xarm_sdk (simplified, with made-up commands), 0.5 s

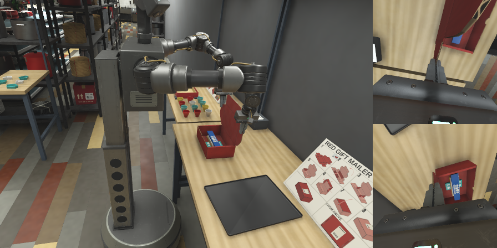R 550 -139 205, 0 17 -99, -100 2 0, 2. L 539 196 205, 1 -17 -99, -100 -6 0, 2. Base. Camera 77 -1100 787, 15 86 -48, 99 -14 6
right.set_servo_cartesian([550.5, -138.6, 204.6, -180.0, 9.9, -90.9])
right.set_gripper_position(14)
left.set_servo_cartesian([538.7, 195.8, 205.3, 179.8, -9.9, -86.4])
left.set_gripper_position(14)
base.move(0.0, 0.0, 0.0)

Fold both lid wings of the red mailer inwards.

right.set_servo_cartesian([516.4, -124.0, 205.3, -179.5, 10.0, -133.0])
right.set_gripper_position(2)
left.set_servo_cartesian([505.0, 178.6, 206.1, 180.1, -9.9, -43.1])
left.set_gripper_position(0)
base.move(0.1, 0.0, 0.0)
